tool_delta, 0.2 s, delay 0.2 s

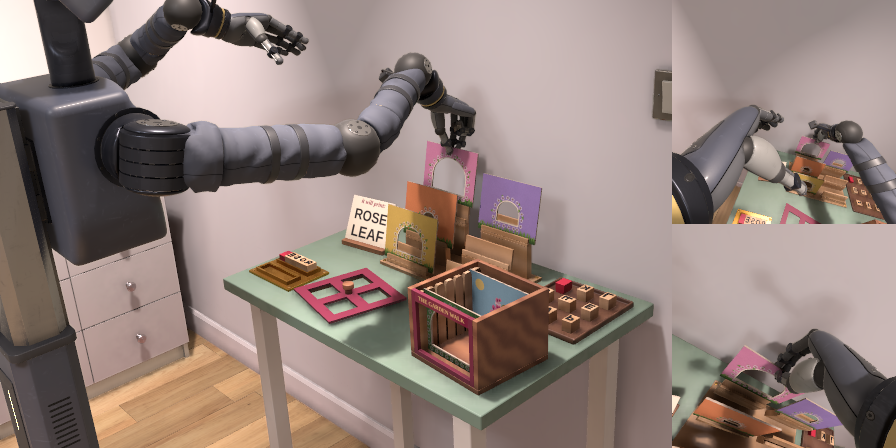R 203 527 1682, 5 100 4, 77 -6 63, 0, tips 15 41 124, 23 54 125, 6 54 125, -10 41 61, -21 40 56. L -116 286 1644, 75 62 -23, -38 10 -92, 96, tips 15 12 123, 21 -106 124, 4 -106 125, -13 -107 122, -28 -104 102. Base. Camera 765, -3 38 93, 100 8 0

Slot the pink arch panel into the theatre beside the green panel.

R492515404498501500500t501513495i499492497m499493497r500501497l500500497 L500500500 B500500500
